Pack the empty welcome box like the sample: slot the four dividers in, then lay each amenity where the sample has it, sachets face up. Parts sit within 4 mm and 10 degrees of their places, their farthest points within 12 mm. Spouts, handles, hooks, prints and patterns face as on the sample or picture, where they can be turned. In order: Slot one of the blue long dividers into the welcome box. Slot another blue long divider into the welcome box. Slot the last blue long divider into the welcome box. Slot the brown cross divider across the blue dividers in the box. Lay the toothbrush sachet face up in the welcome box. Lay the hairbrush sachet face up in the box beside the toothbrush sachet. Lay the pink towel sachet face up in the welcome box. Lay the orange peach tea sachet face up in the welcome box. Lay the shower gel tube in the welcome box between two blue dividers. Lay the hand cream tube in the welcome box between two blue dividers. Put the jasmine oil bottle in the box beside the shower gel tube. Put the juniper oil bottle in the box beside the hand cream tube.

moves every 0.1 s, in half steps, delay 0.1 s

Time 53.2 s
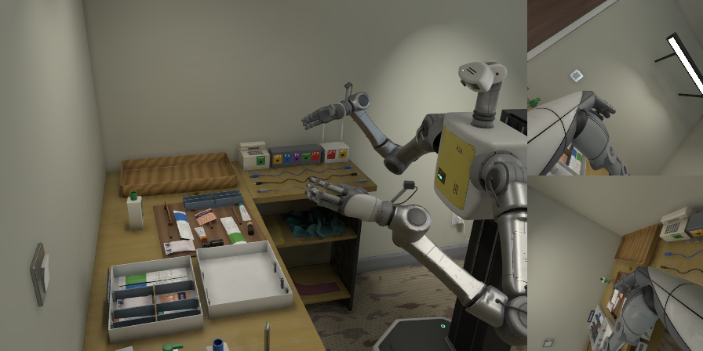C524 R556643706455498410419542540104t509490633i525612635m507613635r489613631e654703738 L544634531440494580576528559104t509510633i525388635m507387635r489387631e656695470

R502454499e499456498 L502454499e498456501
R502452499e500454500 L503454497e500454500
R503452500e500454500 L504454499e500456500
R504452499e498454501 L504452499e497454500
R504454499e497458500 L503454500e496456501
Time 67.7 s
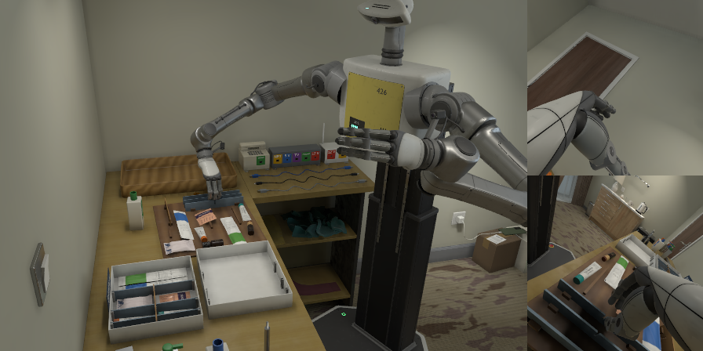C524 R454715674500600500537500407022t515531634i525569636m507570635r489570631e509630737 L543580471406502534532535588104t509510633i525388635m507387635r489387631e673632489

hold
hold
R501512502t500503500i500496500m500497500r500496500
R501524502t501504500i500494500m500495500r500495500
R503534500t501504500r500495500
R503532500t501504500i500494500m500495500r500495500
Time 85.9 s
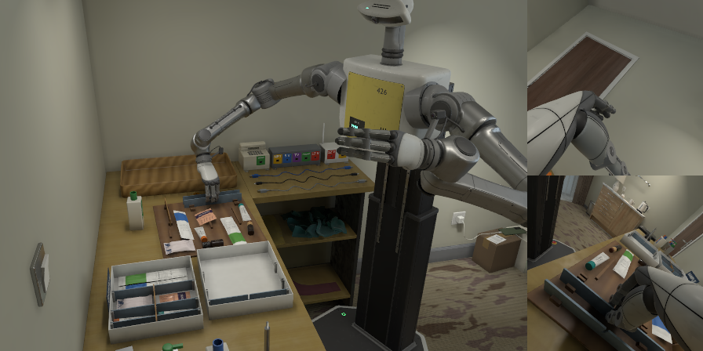C524 R451724681500600499537500407000t517541634i525556635m506556635r488554632e506628735 L543580471406502534532535588104t509510633i525388635m507387635r489387631e673632489

Rt502520492i498487495m500495498r500496498
Rt502519492
Rt501519492i497488495
Rt501520492
Rt501520492
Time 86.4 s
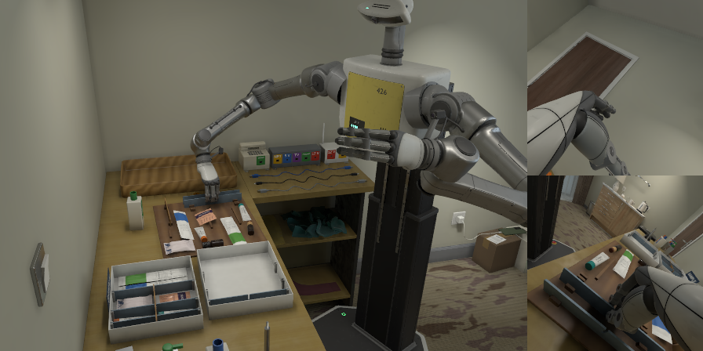C524 R451724681500600499537500407000t517541634i525555635m506555634r488553631e506628735 L543580471406502534532535588104t509510633i525388635m507387635r489387631e673632489

R501484502t501520492
R501458502t501520492
R503432497t501520492e494444518
R506416495t501520493m500497499
R510418474t501520493
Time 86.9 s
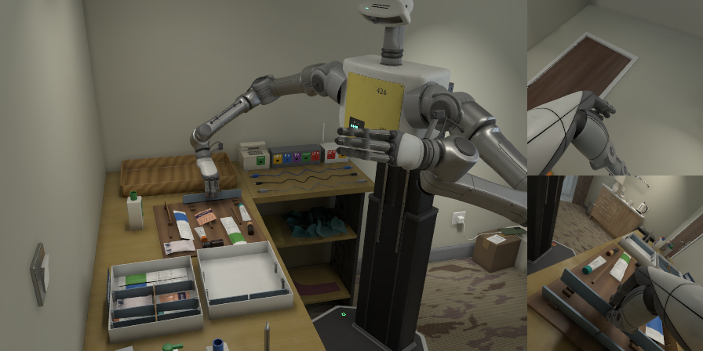C524 R451714681499600500537500407000t517541634i524556635m506555634r488553631e505618738 L542580471406502534532535588104t509510633i525388635m507387635r489387631e673632489

R517434442t501520493
R525460407499502498500t501520492
R532484387t501520492
R534498374500502500500t501520492
R536500373500502500500t501520492
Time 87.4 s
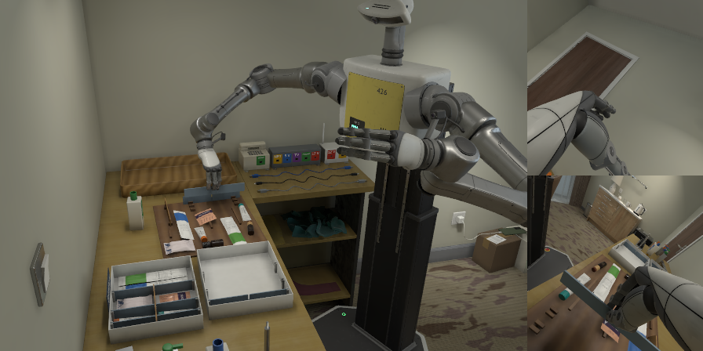C524 R457703661500600500536500407000t517542634i524556635m507555635r488553631e501616736 L543580471406502534532535588104t509510633i525388635m507387635r489387631e673632489

R536500373t500520492
R536500373t500519492
R535500371498502501500t500519492
R534500374t500519492
R536502373497502500500t500520492
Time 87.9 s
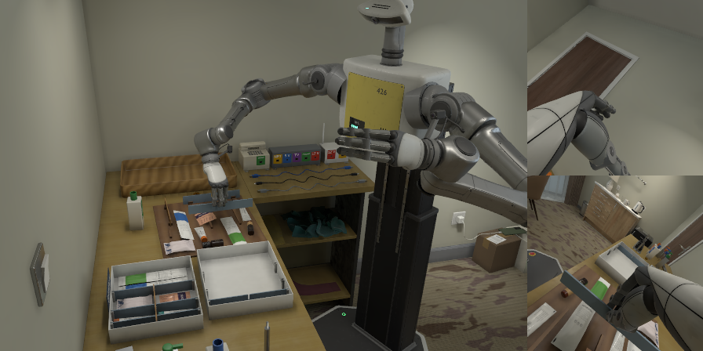C524 R464704631500600501535501406000t517542634i524556635m507555635r488553631e494628726 L543580471406502534532535588104t509510633i525388635m507387635r489387631e673632489

R536502373497502500500t500520492
R534500374498502501500t500519492
R534500374t500519492r501496498
R534502374498502501500t500519492
R536502376t500519493
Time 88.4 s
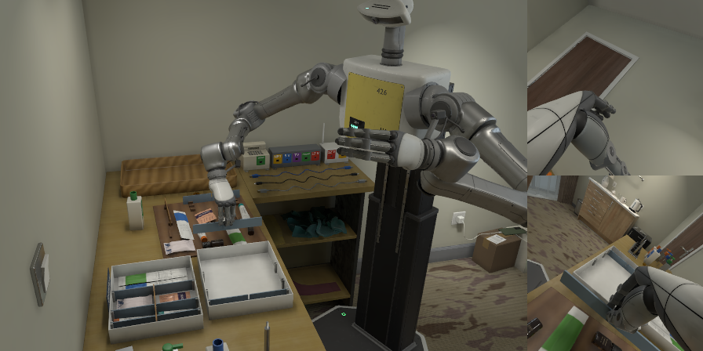C524 R474704595500600501534501406000t517542634i524556635m507555635r489553631e487649698 L543580470406502534532535588104t509510633i525388635m507387635r489387631e673632489

R536500376498502501500t500520493r500497499
R534500374t500520493
R534500374500502500500t499520492
R533502375t499520492r500496498
R532502378498502501500t499520492
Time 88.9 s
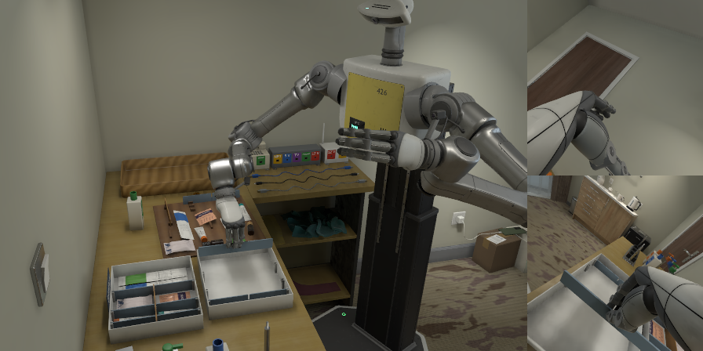C524 R482705565500600501532501405000t517542634i524556635m507555635r489553631e485657674 L543581470406502534532535588104t509510633i525388635m507387635r489387631e673632489

R532504381t499519492
R528512408497502500500t499519492
R515530449t499519492
R504536486t499520492
Rt499520492
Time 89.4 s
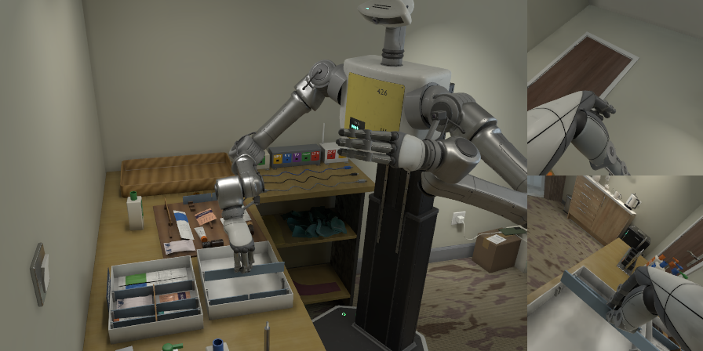C524 R489708539501600501531501405000t517542634i524556635m507555635r488553631e488661649 L543581470406502534532535588104t509510633i525388635m507387635r489387631e674632489

Rt499520492
Rt499519492m500498499
Rt499519492
Rt499520492
Rt499520492
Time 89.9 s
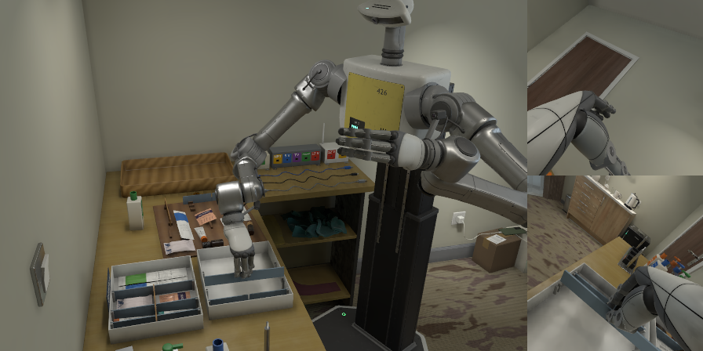C524 R489711539501600500531500405000t517542634i524556635m507555635r488553631e489662649 L543581470406502534532535588104t509510633i525388635m507387635r489387631e674632489

R499500506t499519492
Rt498519492
Rt498519492
Rt498519492
Rt498519492
R500496503t498519492
R501490504494498499500t498519493
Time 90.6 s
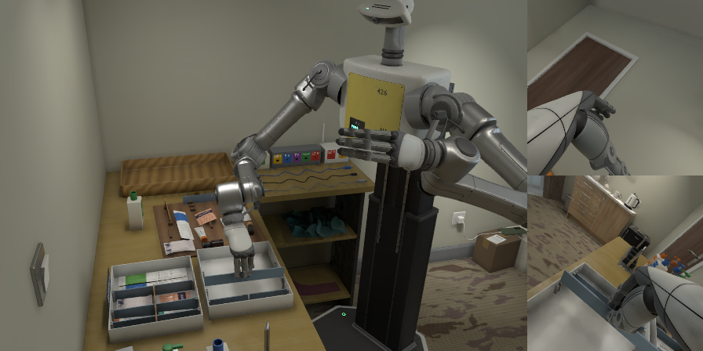C524 R488711539501600500531500405000t517541634i524556635m507555635r488553631e489662649 L543581470406502534532535588104t509510633i525388635m507387635r489387631e674632489

R503486507489494499500t498519493
R503490507490496498500t498519493
R503498503495498497500t498520492
R500504500501500494500t498520492
R498508501t498520492
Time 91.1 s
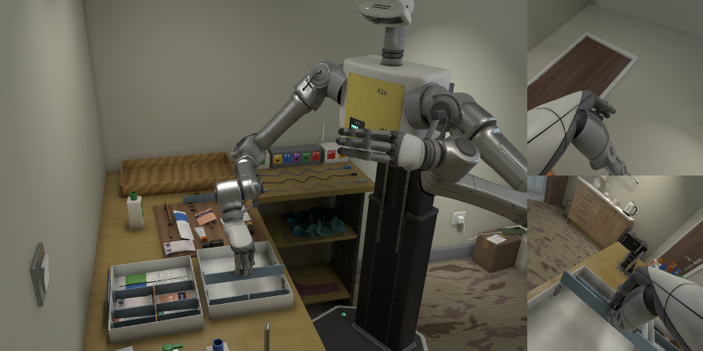C524 R489710540502600495533494406000t517541634i524556635m507555635r488553631e489662651 L543580470406502534532535588104t509510633i525388635m507387635r489387631e674632489

R496506501502500496500t498519492
Rt498519492
R498500501498500501500t498519492
Rt498519492
R503502503498500504500t498519492
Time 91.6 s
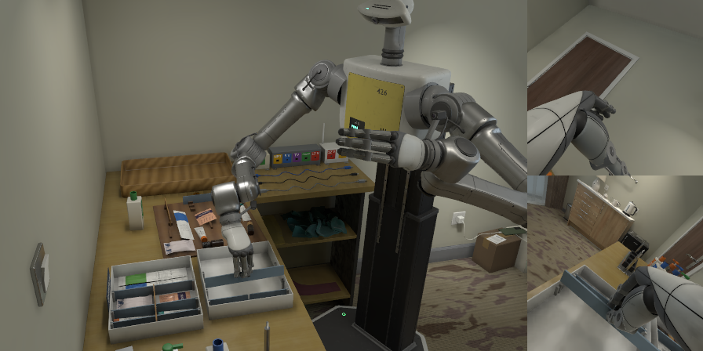C524 R488712539504600495533494406000t517541634i524556635m507555635r488553631e489662651 L543581470406502534532535588104t509510633i525388635m507387635r489387631e674632489

R503504503498500507500t497519492
R504504505t497519492
R504502505500500503500t497519493
Rt497519493
Rt497519493
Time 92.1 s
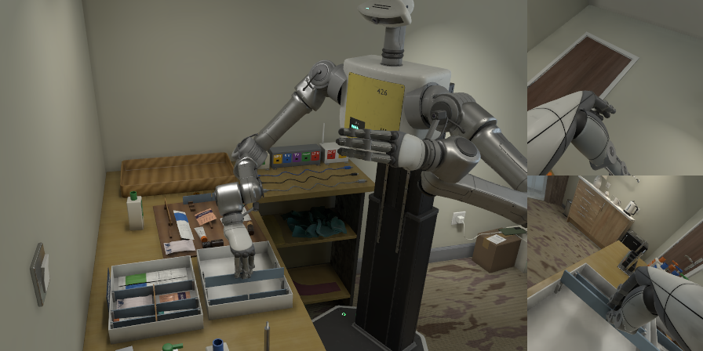C524 R489712539501600495533495406000t517541634i524556635m507555635r488553631e490663652 L543581470406502534532535588104t509510633i525388635m507387635r489387631e674632489

Rt497520492
Rt497520492
Rt497519492
R501500502t497519492
R501502502t497519492
R501506502t497519493
R500508503t497519493
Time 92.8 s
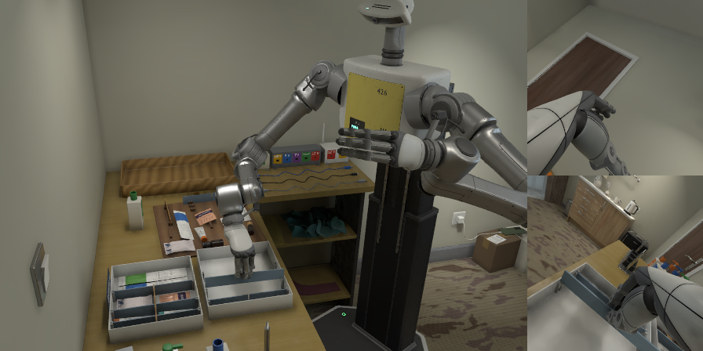C524 R489713539501600495533495406000t517541633i524556635m507555635r488553631e490663651 L543580470406502534532535588104t509510633i525388635m507387635r489387631e673632489

R500512503t497519493m499499500
R500514503t497519492
R500514503t497519492
R500512503t496519492m500498499
Rt496519493
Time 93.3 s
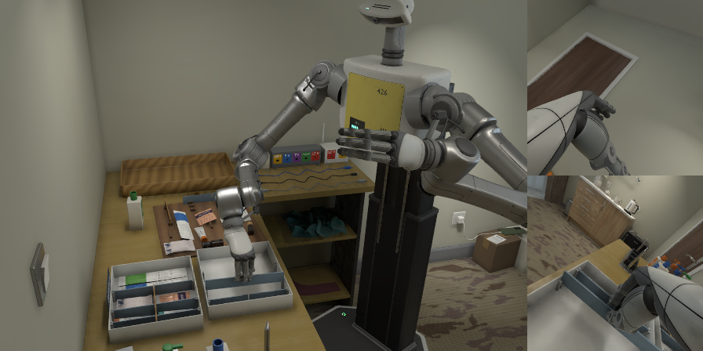C524 R489716539501600495533495406000t517541633i524556635m506555635r488552631e491664651 L543581470406502534532535588104t509510633i525388635m507387635r489387631e673632489

Rt496519493
Rt496519493
R500500503t496519492
R500502503t496519492
R500510503500500497500t496519492
R500520503501500494500t496519492
R498524501502500493500t496519493
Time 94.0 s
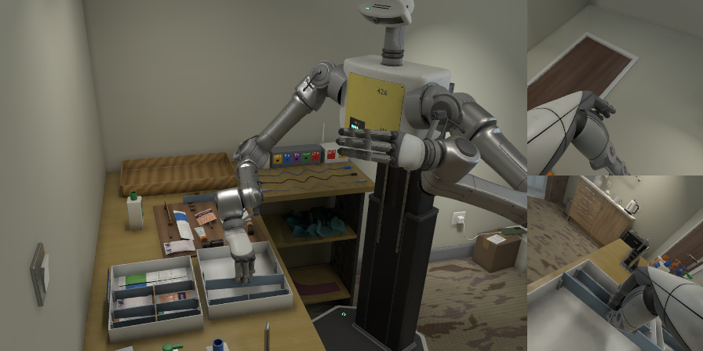C524 R489717539502600495533495406000t517542633i524556635m506555635r488553631e491664651 L543580470406502534532535588104t509510633i525388635m507387635r489387631e673632489

R498528501502500493500t496519493
R500522503t495519493
R503520503t495519493
R501514504t495519492
R500512503t495519492
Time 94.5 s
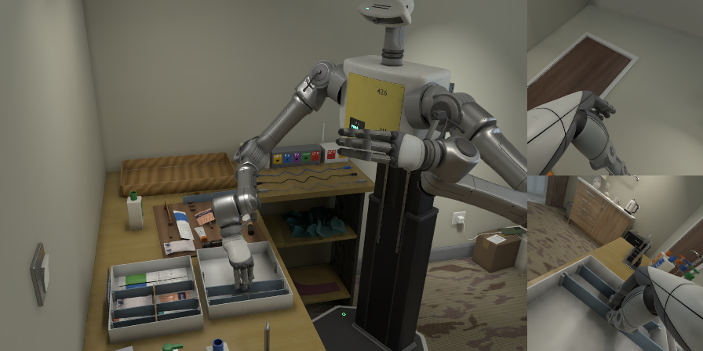C524 R489722539505600496533494406000t517541634i524556635m506555635r488553631e492665650 L543581470406502534532535588104t509510633i525388635m507387635r489387631e673632489

Rt495519492
Rt495519493
Rt495519493
Rt495519493
R500498503t495519492
Rt495519492
Rt495519492
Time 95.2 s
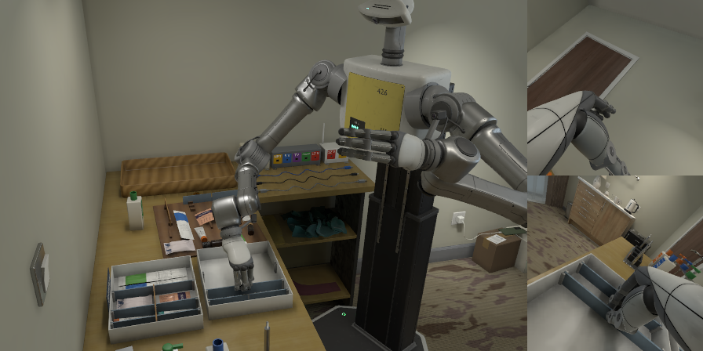C524 R489723539505600496533494406000t517541633i524556635m506555635r488553631e492665649 L543581470406502534532535588104t509510633i525388635m507387635r489387631e673632489

Rt494519493
Rt495516494i498490496m500499499
Rt498507498i499496499m500499500r500499499
Rt500500499i500501500m500501500r500501500
Rt500499500
Rm500501500r500501500
Rt500499500i500501500m500501500r500501500
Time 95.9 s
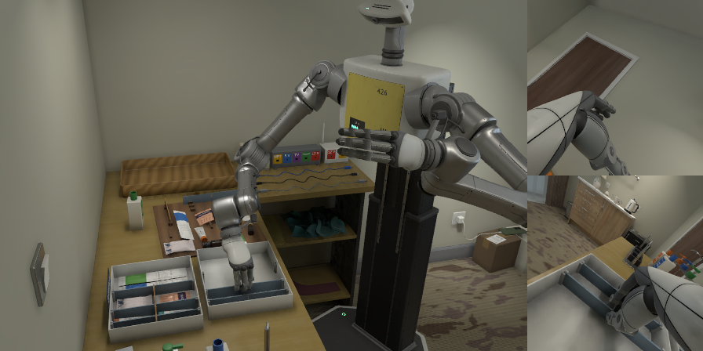C524 R489723539505600496533494406001t517539634i524557636m506556635r488554631e492665650 L543581470406502534532535588104t509510633i525388635m507387635r489387631e674632489

Rt500498500i500502500m500503500r500503500
Rt499495500i500507500m500506500r500506500
Rt499494500i500508499m500508500r500509500
Rt499497501i500506500r500509500
hold
Rt500502500
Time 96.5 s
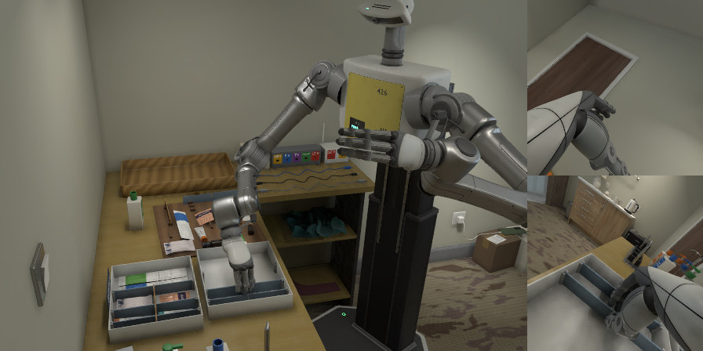C524 R489723539505600496533494406015t516534634i524566635m506565635r488565631e492665650 L543581470406502534532535588104t509510633i525388635m507387635r489387631e674632489

Rt500502500
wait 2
R501476502t500497500i501503500m500503500r500503500
R501450507t499496500i501504500m500505500r500505500
R493434529m500504500
R487436557i500502500
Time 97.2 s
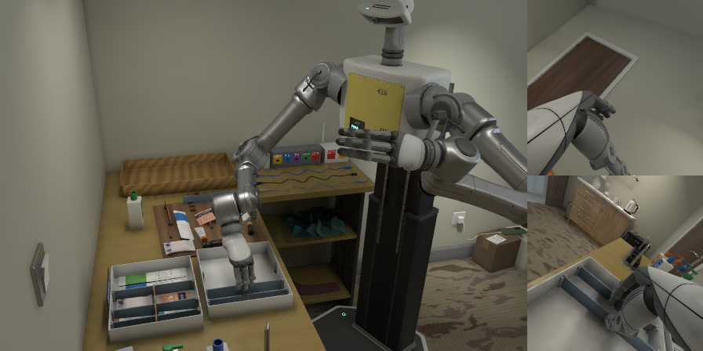C524 R489717540505600496533494406020t516533634i525568636m506569635r488569631e489663652 L543581470406502534532535588104t509510633i525388635m507387635r489387631e674632489

R478458593
R471482616
R467498630503498500500
R467500630
R467500630
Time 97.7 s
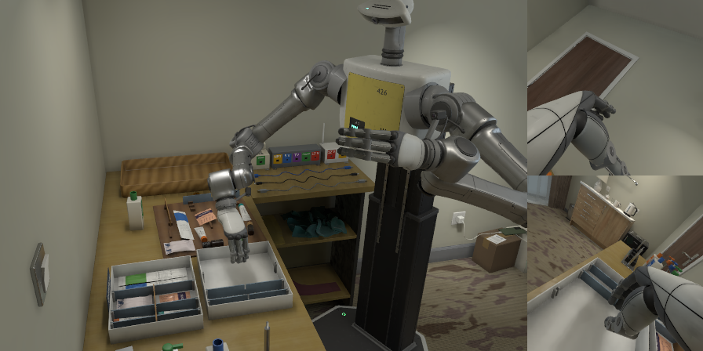C524 R482710565504600496534495406022t515532634i525570636m506570635r488571631e486657679 L543580470406502534532535588104t509510633i525388635m507387635r489387631e674632489

R467502630
R468502632503498500500
R469500630
R468500629501498502500
R467500627
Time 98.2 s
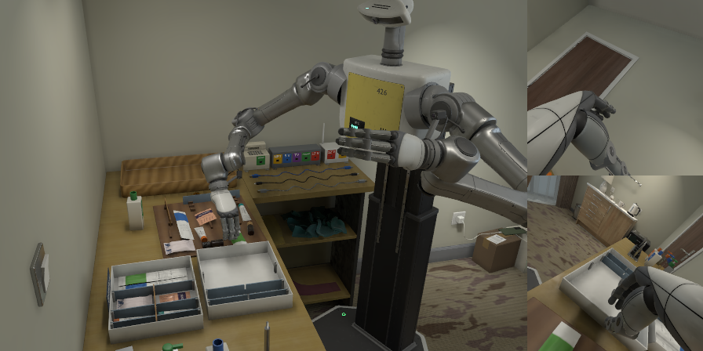C524 R474710598503600497534496406022t515532634i525570636m506570635r488571631e489644706 L543580470406502534532535588104t509510633i525388635m507387635r489387631e673632489

R468500629503500500500
R468500629503500500500e522442572
R467500627503498500500
R467500627
R469498626503498500500
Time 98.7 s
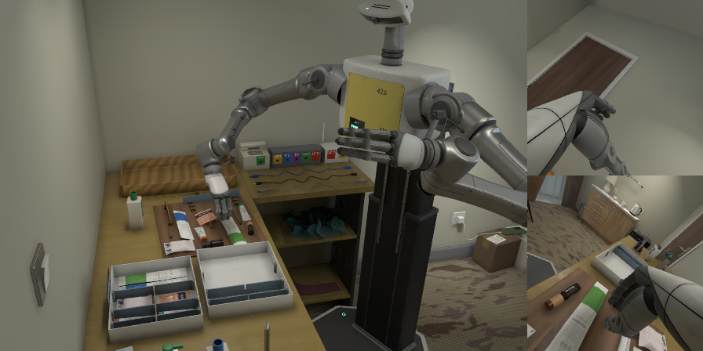C524 R465710631502600498536497407022t515532634i525570636m506570635r488571631e495628726 L543580471406502534532535588104t509510633i525388635m507387635r489387631e673632489

R470500628
R470500628503500503500
R467500627
R469498626503498500500
R469500626503498500500
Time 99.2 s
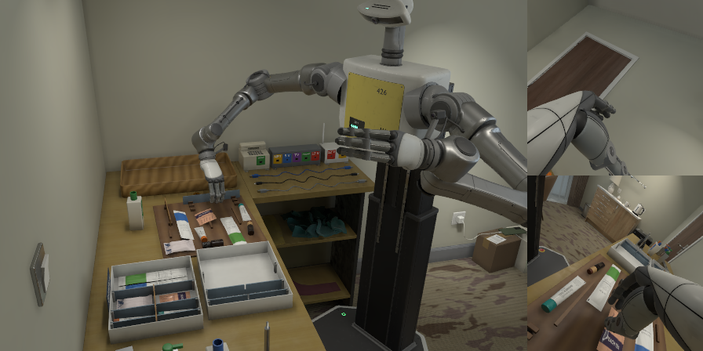C524 R456710663501600498536498407022t515532634i525570636m506570635r488571631e502617736 L543580471406502534532535588104t509510633i525388635m507387635r489387631e673632489

R470502622
R473508612
R484524575e500514497
R494538533
R501530504
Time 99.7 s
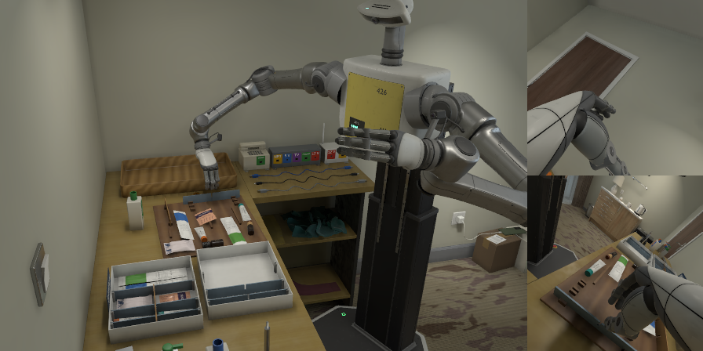C524 R450713689501600499537499407022t515532634i525570636m506570635r488571631e505618738 L543580471406502534532535588104t509510633i525388635m507387635r489387631e673632489

hold
hold
R503498500
R501500502501498502500t500502500i500498500m500498500r500499500
R498508501t501506500i500494500m500495500r500495500
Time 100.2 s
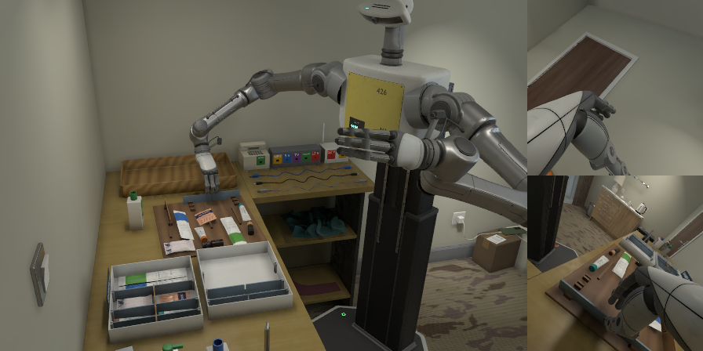C524 R450716689501600500537500407022t515532634i525570636m506569635r488571631e504619738 L543580471406502534532535588104t509510633i525388635m507387635r489387631e673632489

R497518500501498502500
R499528498501500502500t501505500i500494500m500495500r500495500
R500530500t501504500i500494500m500495500r500495500
R503524500t501504500i500494500m500495500r500495500
R501514502t501504500i500494500m500495500r500495500
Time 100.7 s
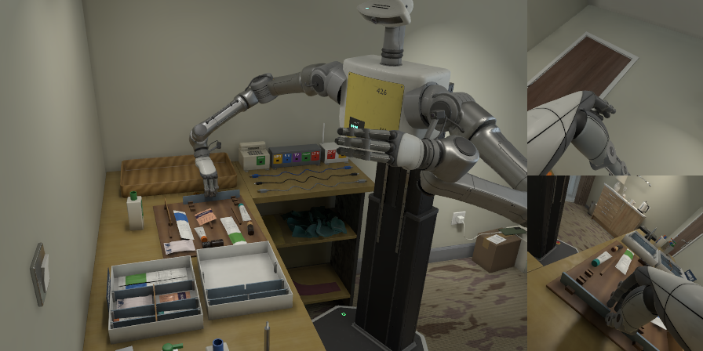C524 R449722689500600500537500407007t517539634i525561636m506562635r488563631e504625735 L542580471406502534532535588104t509510633i525388635m507387635r489387631e673632489

Rt501504500i500495500m500495500r500495500
Rt500499500i500498499m500495500r500495500
Rt501507498i498494498m500499499r500493500
Rt502516494i497490496m500498498
Rt502522491i497487495m500497497
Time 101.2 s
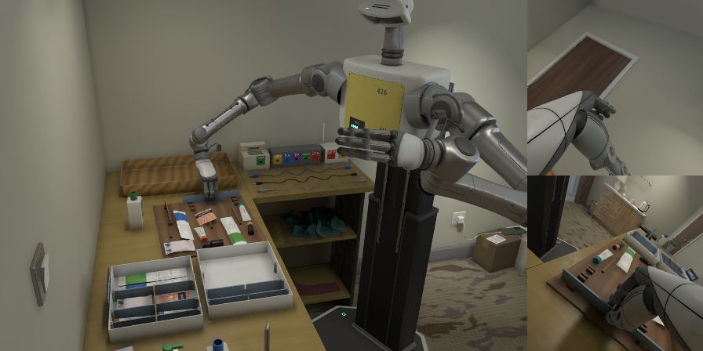C524 R449723689500600501537501407000t517541634i525558636m506557635r488555632e504625735 L543580471406502534532535588104t509510633i525388635m507387635r489387631e673632489

Rt502520491r500496498
Rt502520492i498486494m500495498r501495498
Rt502520492
Rt502520492
Rt502520492m499496498
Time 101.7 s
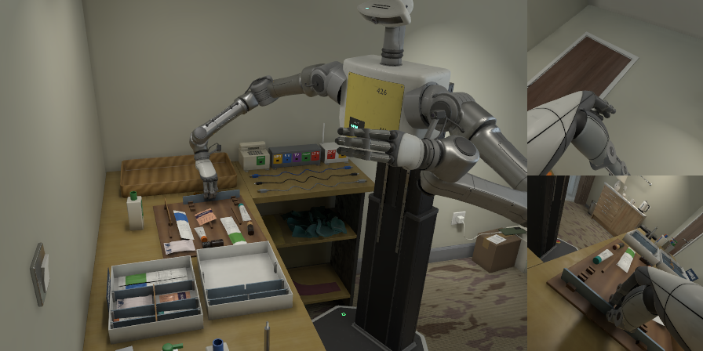C524 R449724689500600500537501407000t517543634i526557636m507556635r489554632e504625735 L543580471406502534532535588104t509510633i525388635m507387635r489387631e673632489

R501484502t502520492
R501460502t502520492
R503432500t502520492m500497498
R506414495t502521492
R510418471t502521492i496488495e492432512
R519434438t502521492
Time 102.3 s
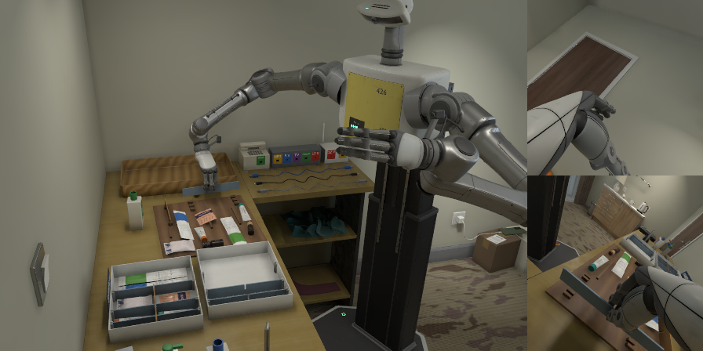C524 R449710689499600501537501407000t517542634i526556636m507556634r489554632e504612739 L542580471406502534532535588104t509510633i525388635m507387635r489387631e673632489

R527460406t502521492
R533482385499502498500t502520492i498486494r500495498
R536496376t502520492
R537500374498502501500t502520492m500497499
R536500373498502501500t502520492i496487495
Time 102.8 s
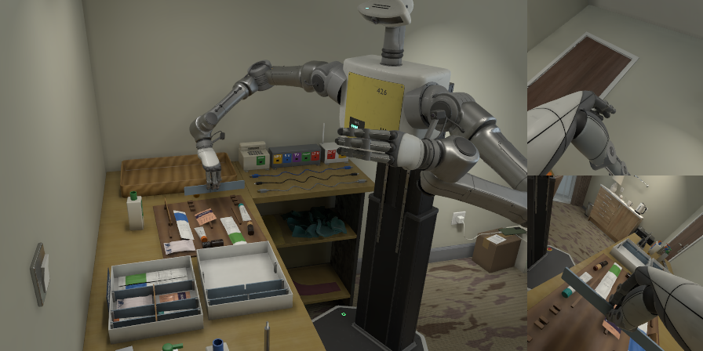C524 R456703662500600501537501407000t517543634i526557636m507556634r489554632e499613736 L542580470406502534532535588104t509510633i525388635m507387635r489387631e673632489

R536500373t502520492r500494497e470550460
R537500372497502500500t502520492e467554452
R537500372t502520492i497486494e469564446
R537500372497504500500t502520492r500496498
R536500373t502520492
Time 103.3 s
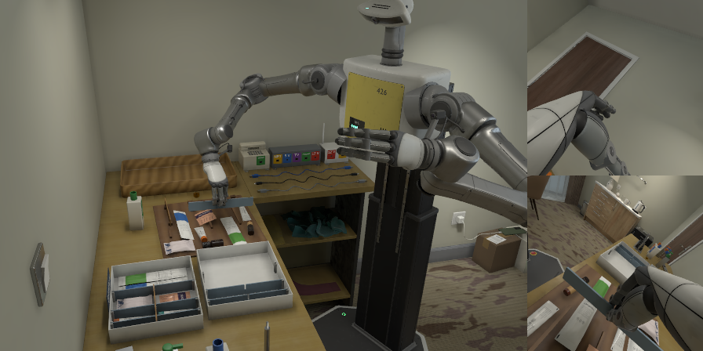C524 R464704633500600501535501406000t517543634i525557636m507556635r489553631e493623726 L543581471406502534532535588104t509510633i525388635m507387635r489387631e673632489

R536500373t502520492m499498499
R536500373498502501500t502520492
R536500373t502520492
R536500376498502501500t502520492
R536500376498502501500t502520492r500495497
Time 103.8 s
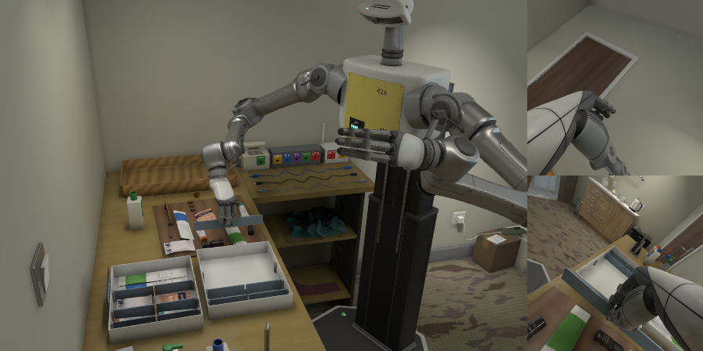C524 R474704596500600501533501406000t517543634i525557636m506556635r489554632e485645700 L543580470406502534532535588104t509510633i525388635m507387635r489387631e673632489

R537500374t502520492
R536502376498502501500t502520492
R535502381t501520492r500496498
R527512406497502500500t501520492
R515530449t501520492
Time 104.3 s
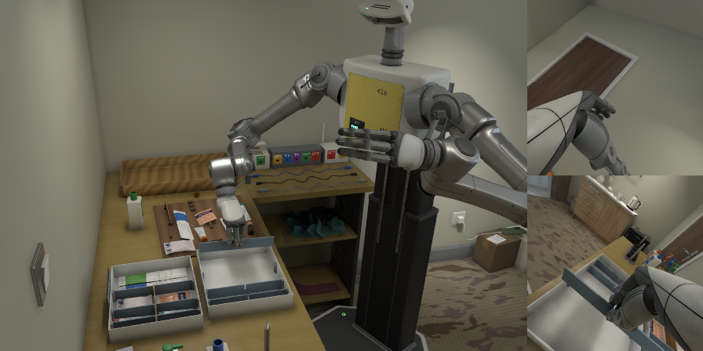C524 R483705564500600501532501405000t517543634i525557636m506556635r488554631e484656672 L543581470406502534532535588104t509510633i525388635m507387635r489387631e673632489

R506534485t501520492
Rt501520492
R499504506498500501500t501520492
Rt501520492
Rt501520492
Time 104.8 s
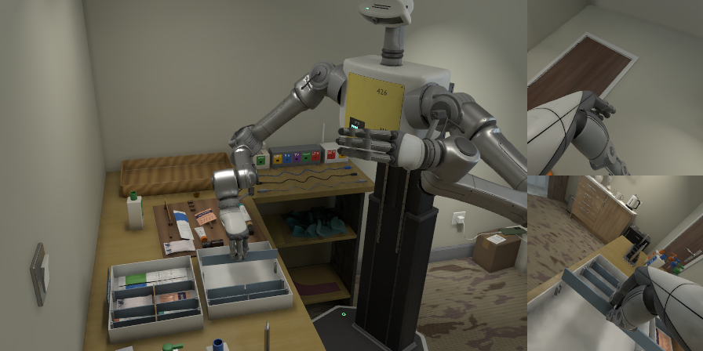C524 R484710560500600500531500405000t517543634i525557636m506556635r488554631e486659670 L543580471406502534532535588104t509510633i525388635m507387635r489387631e674632489

R500502503499500498500t501520492
R498506507496498495500t501520492
R496510508495496494500t501520492m500499500
R495512507497498493500t501520492
R497508503t501520492
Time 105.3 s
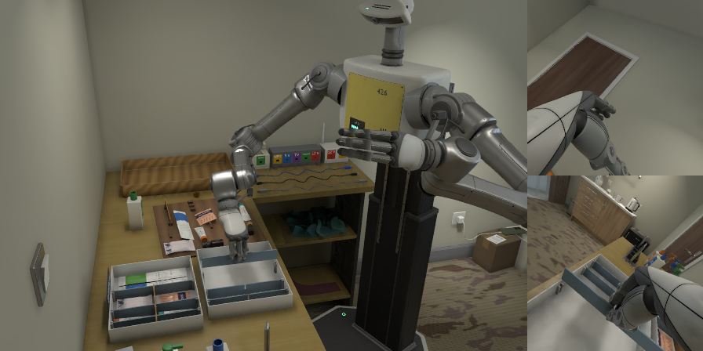C524 R484712560502600498533498406000t517543634i525557636m506556635r488554631e486659671 L543581470406502534532535588104t509510633i525388635m507387635r489387631e674632489

R497504500500500497500t501520492m500498499
Rt501520492
R500502503501500502500t500520492
R501502504500500503500t500520492
R503504503498500507500t500520492
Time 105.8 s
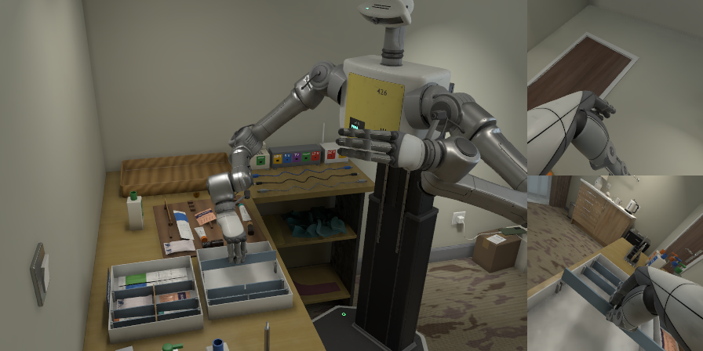C524 R483713560504600498533497406000t517543634i525557636m506556635r488554631e486659670 L543581470406502534532535588104t509510633i525388635m507387635r489387631e674632489

R503504503498500507500t500520492
Rt500520492
R503502503t500520492
Rt500520492
Rt500520492
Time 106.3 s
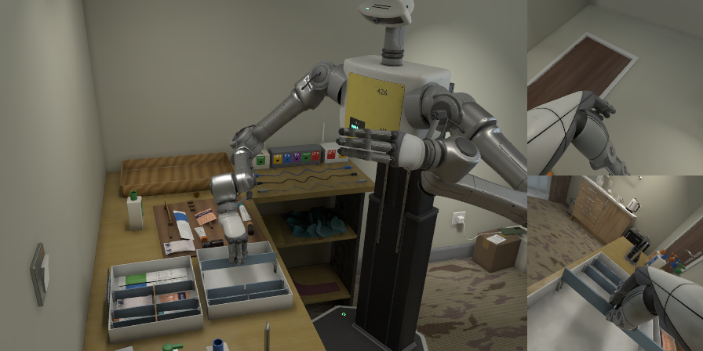C524 R483714560501600497533497406000t517543634i525557636m506556635r488554631e487660671 L543581470406502534532535588104t509510633i525388635m507387635r489387631e673632489

Rt500520492
Rt500520492
Rt500520492m500499500
R501502504497500500500t500520492
R501504504t500520492
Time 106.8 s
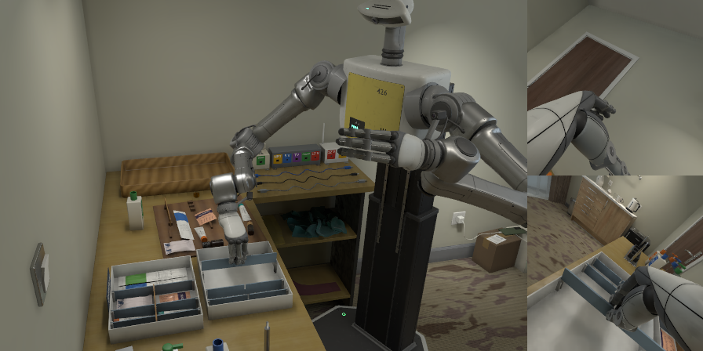C524 R483714560501600497533497406000t517543634i525557636m506557635r488554631e487660671 L543581470406502534532535588104t509510633i525388635m507387635r489387631e674632489

R500508503t500519492
R501510502t500519492
R501512502t499519492
R501512502t499520492
R500512503t499519492
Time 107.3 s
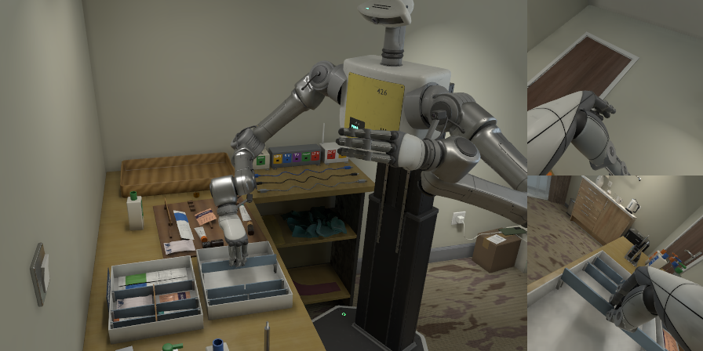C524 R483717560501600496533496406000t517543634i525557636m506557635r488554631e488661671 L543581470406502534532535588104t509510633i525388635m507387635r489387631e674632489

Rt499520492
R503504503t499519492
Rt499519493m500498499
Rt499519493
Rt499519492
R501504502500500503500t499520492
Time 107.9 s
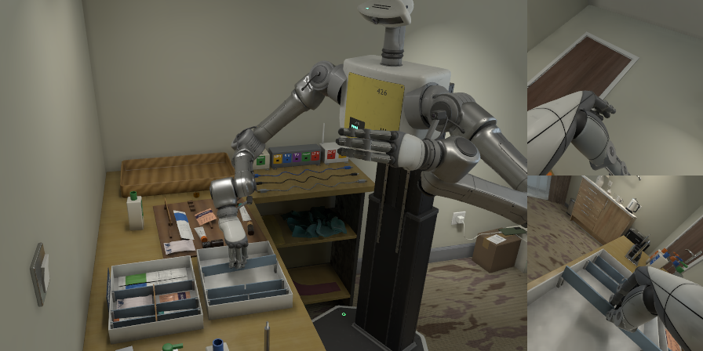C524 R483718560501600496533496406000t517542634i525557636m506557635r488554631e488661671 L543581470406502534532535588104t509510633i525388635m507387635r489387631e674632489

R503514503499500506500t499520492m500499499
R503520503499500506500t499519492
R503522503498500507500t499519492
R501522504t499519492
R501520504t499519492
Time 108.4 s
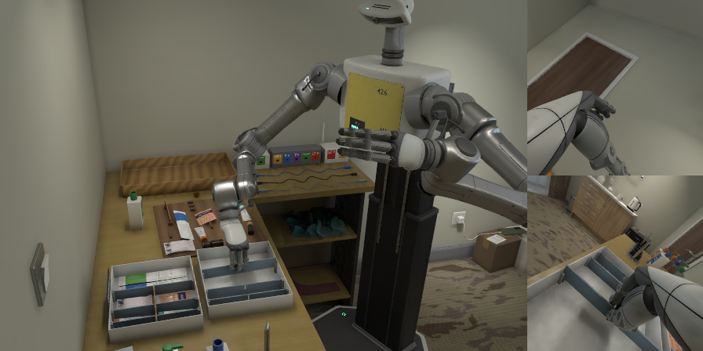C524 R483722560497600496533497406000t517542634i525557636m506557635r488554631e490663671 L543581470406502534532535588104t509510633i525388635m507387635r489387631e674632489

R500518503t499519492
R500514503t499519493
R500510503t499519493
Rt498520493
Rt498520493
